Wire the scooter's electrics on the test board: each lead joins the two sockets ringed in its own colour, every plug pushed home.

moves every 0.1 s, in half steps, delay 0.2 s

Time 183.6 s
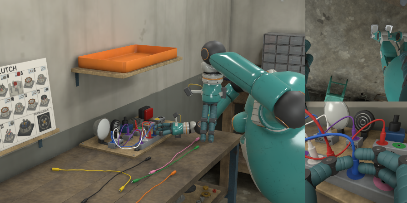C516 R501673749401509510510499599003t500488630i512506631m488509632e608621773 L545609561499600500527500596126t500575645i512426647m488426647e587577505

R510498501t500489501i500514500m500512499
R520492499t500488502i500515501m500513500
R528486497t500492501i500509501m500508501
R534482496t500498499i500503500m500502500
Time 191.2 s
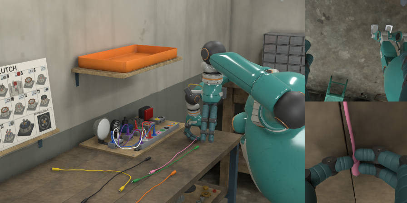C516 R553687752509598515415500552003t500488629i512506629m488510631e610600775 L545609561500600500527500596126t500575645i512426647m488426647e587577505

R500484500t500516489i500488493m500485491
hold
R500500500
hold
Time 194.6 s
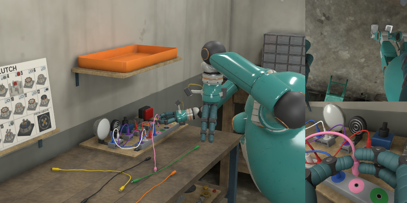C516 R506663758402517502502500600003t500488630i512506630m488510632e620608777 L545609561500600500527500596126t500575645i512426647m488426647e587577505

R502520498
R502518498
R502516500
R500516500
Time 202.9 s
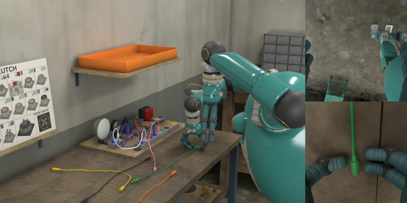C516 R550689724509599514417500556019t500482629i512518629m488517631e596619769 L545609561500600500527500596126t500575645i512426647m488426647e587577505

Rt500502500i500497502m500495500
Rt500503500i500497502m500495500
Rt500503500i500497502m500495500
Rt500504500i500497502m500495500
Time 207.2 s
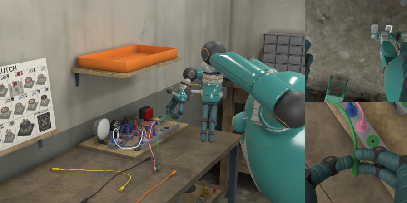C516 R519660764450583477460501592003t500488630i512507630m488510631e623601777 L545609561500600500527500596126t500575645i512426647m488426647e587577505

R430510528485526555500
R431510518487522557500
R431512514489520556500
R431516510493518550500
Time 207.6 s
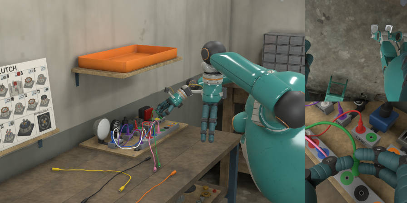C516 R503660772417552481478500598003t500488630i512506630m488510631e624615776 L545609561500600500527500596126t500575645i512426647m488426647e587577505

R432516506496516542500
R438516503497510526500
R448514499499504514500
R468506496t500521485i500484490m500482489
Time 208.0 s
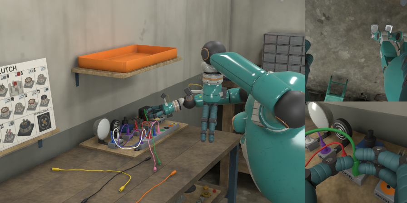C516 R488662776403521491491500600003t500488630i512507630m488510631e617643767 L545609561500600500527500596126t500575645i512426647m488426647e587577505

Rt500518488i500487492m500484491
R500500500t500517489m500485492
R500502500t500517488i500487492m500485491
hold
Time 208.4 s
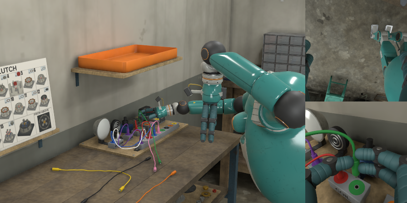C516 R482663776402517492492500600003t500488630i512507631m488510632e613647764 L545609561499600500527500596126t500575645i512426647m488426647e587577505

hold
hold
R502506498502500502500
R504514496504500506500
R504520498504500506500
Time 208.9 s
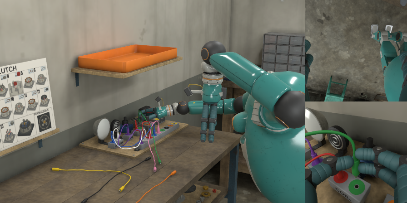C516 R482663776402516492492500600003t500488631i512507631m488510632e613648763 L545609561500600500527500596126t500575645i512426647m488426647e587577505

R504516498
R504514498
R502514500
R498512500500500502500
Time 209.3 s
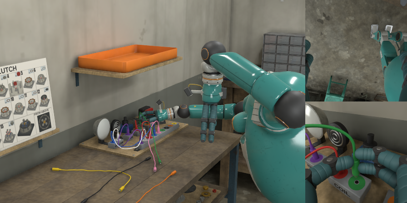C516 R483667776401514493492497600003t500488631i512507631m488510632e613654759 L545609561500600500527500596126t500575645i512426647m488426647e587577505

R496508500
R498508500
R500506500
R502510498e498510492
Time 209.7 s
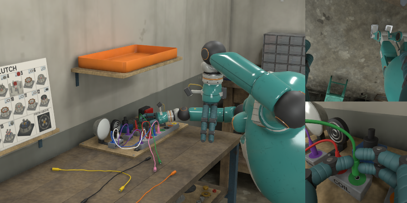C516 R483670776401513493492497600003t500488631i512507631m488510632e612656757 L545609561500600500527500596126t500575645i512426647m488426647e587577505

R504512498t500518487i500486491m500484490e501514488
R504520498t500519485i500485489m500482488e499516488
R504528498t500521483i500483488m500480487e497516486
R504534498t500522482m500480486e497518484
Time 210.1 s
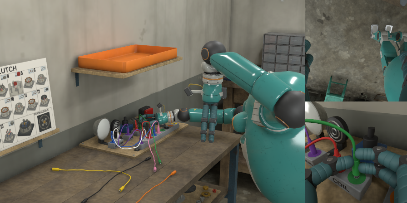C516 R483670776401512493493497600003t500489630i512507631m488510632e612658755 L545609561499600500527500596126t500575645i512426647m488426647e587577505

R504540498
R502534498i500482488
hold
hold
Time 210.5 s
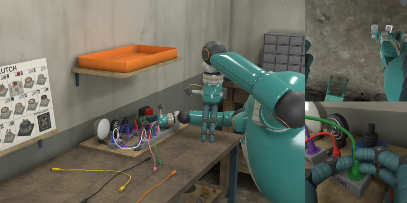C516 R483672776401511493493497600003t500489630i512507631m488510632e611660753 L545609560499600500527500596126t500575645i512426647m488426647e587577505

R502524498
R502514498
R502506498
R500500498
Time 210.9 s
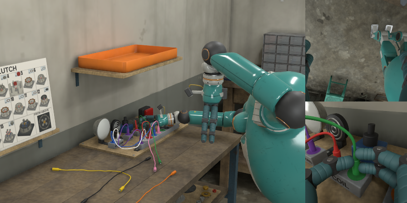C516 R483672776401512493493497600002t500489630i512507631m488510632e611660754 L545609560500600500527500596126t500575645i512426647m488426647e587577505

R500498498
hold
hold
hold
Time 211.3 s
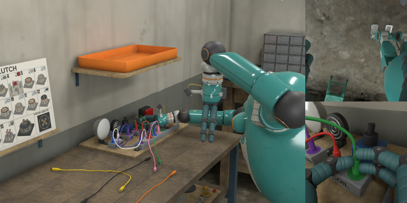C516 R483672776401513493493497600002t500489630i512507631m488510632e612659755 L545609561500600500527500596126t500575645i512426647m488426647e587577505

R500500498t500521483
Rt500515488i500489492m500486490
R504500498t500501496i500503498m500500496
R508500500t500490500i500513500m500510498
R518494501t500488501i500515500m500511499
R530488504500500498500t500489501m500510500
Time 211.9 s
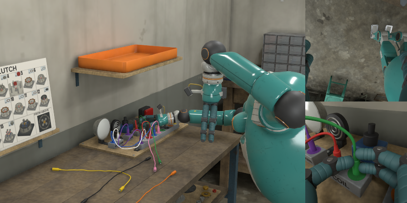C516 R484672776401513493492497600005t500488629i512509630m488512631e612659755 L545609561499600500527500596126t500575645i512426647m488426647e587577505

R536482504t500496499i500505500m500505500
R538478504t500499499m500501500
R534480502
R526482501
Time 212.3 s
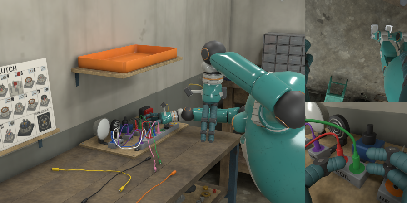C516 R490669776401513493492497600027t500477629i512522630m488522630e621656759 L545609561499600500527500596126t500575645i512426647m488426647e587577505

R514490501
hold
hold
hold
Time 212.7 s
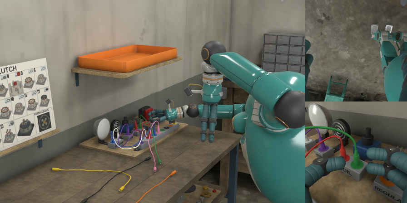C516 R495666776401513493492497600027t500477629i512522630m488521630e625654761 L545609561499600500527500596126t500575645i512426647m488426647e587577505

R526496503500506498500
R552490503500514498500
R556488497500518496500
R548488493500518496500e525352563
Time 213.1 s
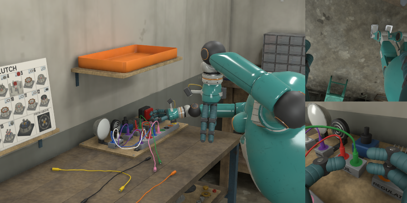C516 R500664777401514498497497600027t500477629i512522630m488521630e632648765 L545609561500600500527500596126t500575645i512426647m488426647e587577505

R548488497498522494500e506362544
R550490497498530492500
R559488491497540488500
R565484479495548486500
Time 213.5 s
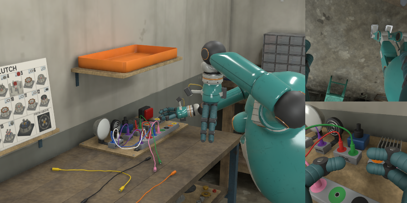C516 R511662776403519515515498599027t500477629i512522630m488521630e635618776 L545609561500600500527500596126t500575645i512426647m488426647e587577505

R564488461493550482500
R555490447489550479500
R536494434487548479500
R514500423485544479500e414578490
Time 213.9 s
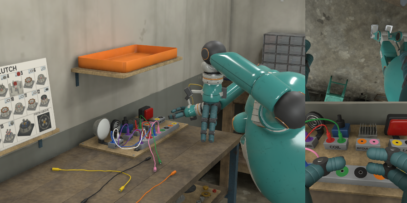C516 R526660769418534547550499587027t500477629i512522630m488521630e632610777 L545609561499600500527500596126t500575645i512426647m488426647e587577505

R495502412479544479500e371576475
R481502405475546479500e342560460
R473504402471542478500e339534446
R467504406469538478500e355502442
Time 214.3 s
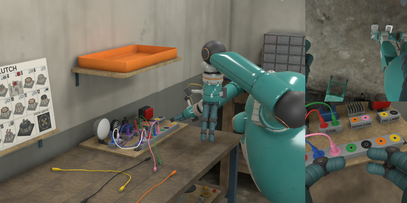C516 R529662751445554564575499566027t500477629i512522630m488521630e607625772 L545609561499600500527500596126t500575645i512426647m488426647e587577505

R465504408465538480500e369468441
R463506408461536480500e389458442
R461508408455534480500e415464445
R461512406449532481500e434468453
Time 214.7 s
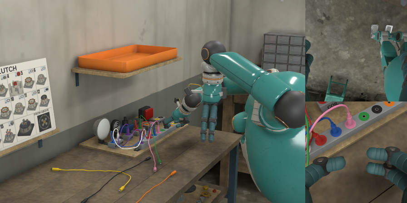C516 R522663730473576559591500542027t500477629i512522630m488521630e579620759 L545609561499600500527500596126t500575645i512426647m488426647e587577505

R463514408445528485500e452466463
R465518410443524487500e465470472
R464516414442518489500e479486481
R468518418444514491500e489516483
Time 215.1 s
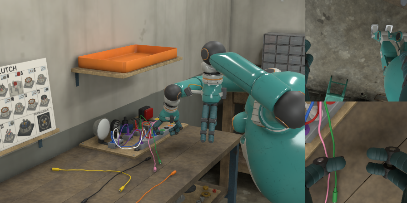C516 R514667709494596527598500521027t500477629i512522630m488521630e567613750 L545609561500600500527500596126t500575645i512426647m488426647e587577505

R472524424450512493500e493536484
R478526431460508496500e493538482
R487528441472504497500
R494524456482502499500
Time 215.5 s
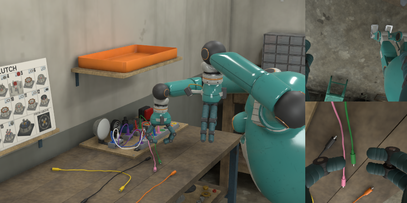C516 R508672691501600491599500512027t500477629i512522630m488521630e564619745 L545609561500600500527500596126t500575645i512426647m488426647e587577505

R497516474
hold
hold
hold
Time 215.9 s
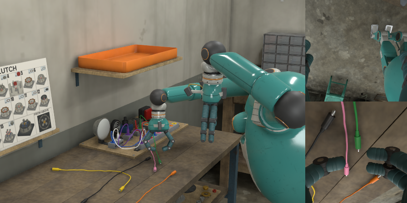C516 R508675684502598483599500511027t500477629i512522630m488521630e563622743 L545609561499600500527500596126t500575645i512426647m488426647e587577505

R504520506499498510500
R507538510497498518500
R509542513497498516500
R505536510499498512500
R502532504500498506500
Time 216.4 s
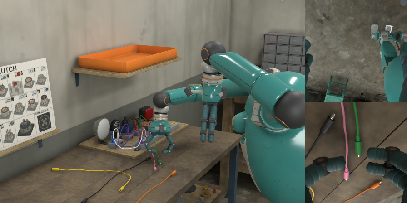C516 R508680686494598482599508512027t500477629i512522630m488521630e568626747 L545609561500600500527500596126t500575645i512426647m488426647e587577505

R500526502
R500520500
R500516500
R500508500
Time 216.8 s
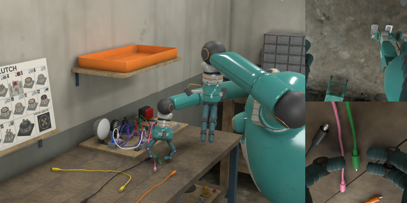C516 R509687687490598481598512513027t500477629i512522630m488521630e570629748 L545609561500600500527500596126t500575645i512426647m488426647e587577505

hold
Ri500500501
hold
Rt500505500i500497501m500496500
Ri500496501m500495500
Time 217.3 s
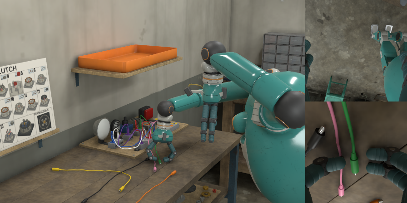C516 R509688687490598481598512513027t500477629i512521629m488521630e570630748 L545609561500600500527500596126t500575645i512426647m488426647e587577505

Rm500495500
Rt500503500i500496501m500495500
Ri500496501m500495500
Rt500503500i500496501m500495500
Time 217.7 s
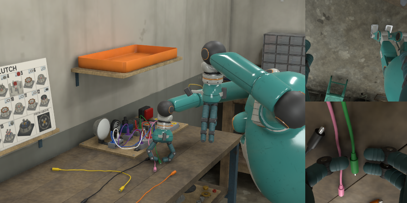C516 R509688687490598481598512513017t500482629i512517629m488516630e570630748 L545609561500600500527500596126t500575645i512426647m488426647e587577505

Rt500503500i500496501m500495500
Rt500504500i500496501m500495500
Rt500504500i500496501m500495500
Rt500499500i500496501m500498500
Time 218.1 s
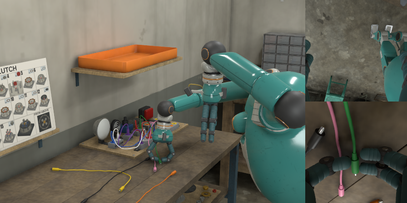C516 R509688687490598481598512513008t500486629i512512630m488510631e570630748 L545609561500600500527500596126t500575645i512426647m488426647e587577505

Ri500496501m500500499
Ri500495500
Rt500501499i500501500m500499499
Rt500504498i500500499m500497499
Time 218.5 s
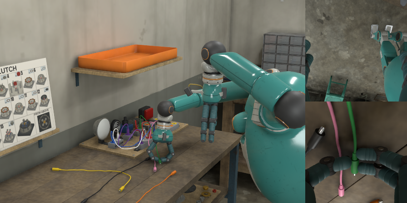C516 R509688687490598481598512513006t500485630i512507630m488509630e570630748 L545609561500600500527500596126t500575645i512426647m488426647e587577505

Rt500505498i500500499m500496499
R500496500t500505498i500498499
R500490500
R500482500t500505498i500497499m500495498
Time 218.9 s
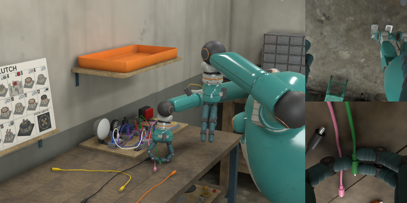C516 R509688687490598481598512513005t500486629i512508630m488509631e570630748 L545609561500600500527500596126t500575645i512426647m488426647e587577505

R502478500
R510472503
R522468503
R536468504
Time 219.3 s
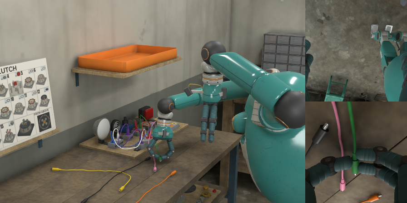C516 R510683687490598481598512513005t500486630i512507630m488509631e570627749 L545609561500600500527500596126t500575645i512426647m488426647e587577505

R540472504
R526484503
hold
R500500500
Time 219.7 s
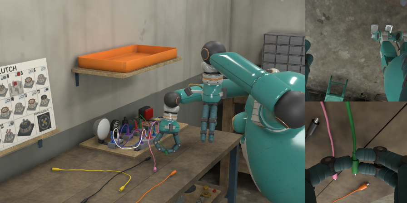C516 R517677688490598482598513513005t500486630i512507630m488509631e574625753 L545609561499600500527500596126t500575645i512426647m488426647e587577505

hold
hold
hold
R503480526502494500500t500509495i500494497m500492495
R507460554508484500500t500512492i500491495m500489493
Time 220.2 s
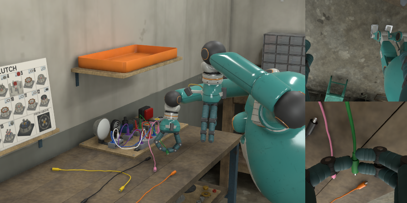C516 R517677688490598481598512513005t500486630i512507630m488509631e573625753 L545609561500600500527500596126t500575645i512426647m488426647e587577505

R516456577518470501500t500513492m500488493
R523464587526456503500i500491495
R525470593534452508500t500514491i500490494m500487493
R525478593539456512500
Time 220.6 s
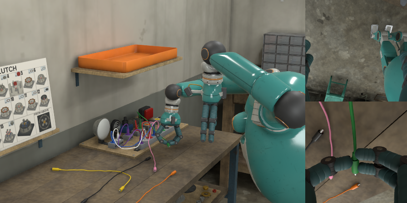C516 R519670701492599489594511531004t500487630i512507630m488509631e579616760 L545609561500600500527500596126t500575645i512426647m488426647e587577505

R527482594543462518500t500515490i500489494m500486492
R527484594545468524500i500489493
R523488593545476528500t500516489i500488493m500485491
R521490591546482532500
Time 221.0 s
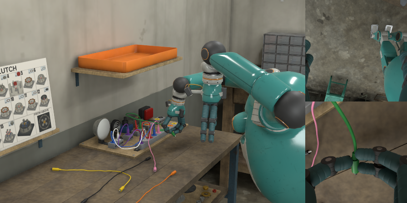C516 R524665723479597515578507562004t500487630i512507630m488509632e591608768 L545609561500600500527500596126t500575645i512426647m488426647e587577505

R515492587546488538500
R508494583544490540500
R500496576542486540500t500517488
R494498568538478540500i500488492
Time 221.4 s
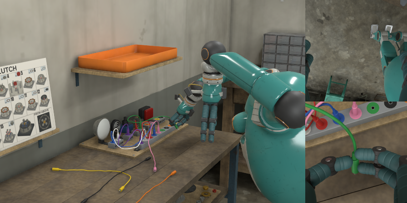C516 R528663743452577542569503573004t500487630i512506631m488509632e606605774 L545609561500600500527500596126t500575645i512426647m488426647e587577505

R489500558530468540500t500519487i500486491m500483490
R485500549524458535500t500520486m500482489
R482500541518454531500t500520485i500485490
R480502533513452529500t500521485m500481488
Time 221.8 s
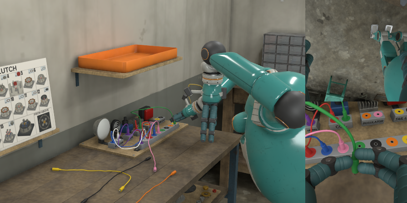C516 R525662758424547546552502585004t500487630i512506631m488509632e621602777 L545609561500600500527500596126t500575645i512426647m488426647e587577505

R478506529509454524500t500521484i500484489m500480487
R477508525505460518500t500522483
R475508521503468514500t500521484m500481487
R473510517501474510500t500518488i500487492m500483490
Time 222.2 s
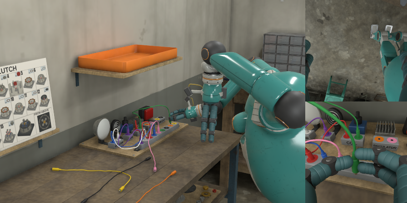C516 R520662765406526520521501598003t500487631i512507631m488509632e629601777 L545609561500600500527500596126t500575645i512426647m488426647e587577505

R469512510502482508500
R470512506502488506500
R480508503500494502500t500518487
hold
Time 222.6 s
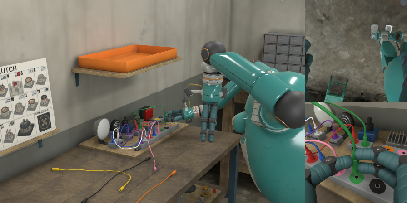C516 R513664767402519503503500600003t500487631i512507631m488509633e627607777 L545609561500600500527500596126t500575645i512426647m488426647e587577505

hold
R500500500
hold
R514494501500494494500
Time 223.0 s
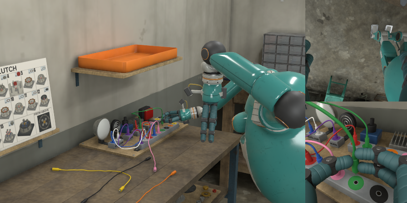C516 R512664768402518501501500600003t500487631i512507631m488509633e627608777 L545609561500600500527500596126t500575645i512426647m488426647e587577505

R534484500501484484500
R538482500501480474500
R530486500502482468500t500519486i500486491
R524488499504486464500t500518487
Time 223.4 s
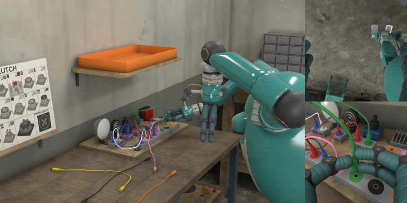C516 R517662767405529492492500600003t500487631i512507631m488509633e631599777 L545609561499600500527500596126t500575645i512426647m488426647e587577505

R526488499504494456500
R528486495504504454500t500518486
R524488491504510460500t500520485i500485490m500482488
R518492491504514468500t500518487i500487491m500483489
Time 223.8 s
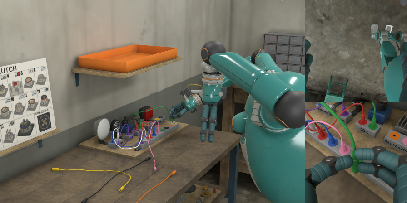C516 R523660766419557489487501599003t500487631i512506631m488509633e635588775 L545609561500600500527500596126t500575645i512426647m488426647e587577505

R516494493503516472500
R519494487500522466500
R519494479498530458500
R520498471496536454500e454524508
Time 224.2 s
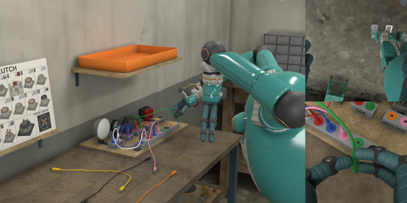C516 R528659764434575499500501600003t500487631i512506631m488509633e634586774 L545609561500600500527500596126t500575645i512426647m488426647e587577505

R516504467494538454500t500520485i500485490m500481488
R508508460491536451500t500522483i500483489m500480487
R502516456487536451500t500523481i500482487m500478485
R494520454484536453500
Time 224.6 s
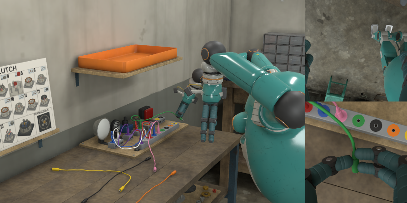C516 R532660757466594509527501596003t500487631i512506631m488509633e621593776 L545609561500600500527500596126t500575645i512426647m488426647e587577505

R493528452480534455500t500521484i500484489m500481487
R493534452480532459500t500518487i500486491m500483490
R494538456482528465500
R496540462485522475500
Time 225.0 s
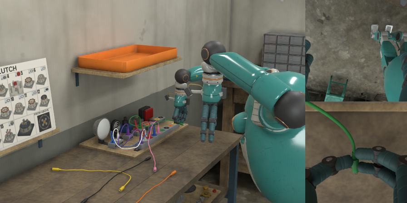C516 R531666746501600499551501586003t500487631i512506632m488509633e601604773 L545609561500600500527500596126t500575645i512426647m488426647e587577505

R504544468491516485500
R505534478494508494500
hold
hold
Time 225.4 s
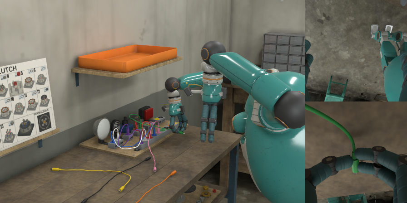C516 R532675739514599490561500579003t500487632i512506632m488509633e594611770 L545609561500600500527500596126t500575645i512426647m488426647e587577505

R500500500
hold
R500512500
R500530500
R500544500
